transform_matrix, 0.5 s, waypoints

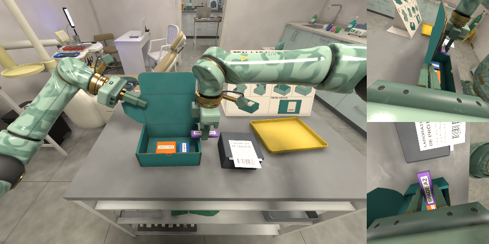R 488 -68 962, -1 -1 -100, -100 -1 1, 27. L 565 137 1028, 0 -88 -47, -100 -2 5, 3. Base. Head 0 43. Camera 185 0 1293, 73 0 -68, 0 -100 0
right matrix: 0.009 -1.000 -0.011 0.488 -1.000 -0.009 -0.010 -0.068 0.010 0.011 -1.000 0.962; gripper: 0.027
left matrix: 0.060 -0.998 -0.005 0.565 -0.470 -0.024 -0.882 0.137 0.881 0.055 -0.471 1.028; gripper: 0.003
base: 0.000 0.000 0.000
head: 0.002 0.751

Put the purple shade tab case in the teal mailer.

right matrix: 0.023 -1.000 -0.008 0.490 -1.000 -0.023 -0.001 0.053 0.001 0.008 -1.000 0.959; gripper: 0.021
left matrix: 0.061 -0.998 -0.006 0.565 -0.470 -0.024 -0.882 0.138 0.880 0.056 -0.471 1.028
